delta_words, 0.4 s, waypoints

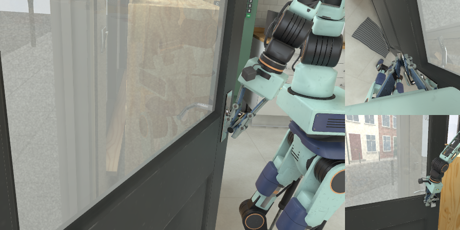R 184 342 827, -32 94 14, -81 -35 47, 14. Camera 1355, 3 36 93, 100 -7 0

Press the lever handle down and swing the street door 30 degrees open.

R right 1 near 1 ccw 1 open 32
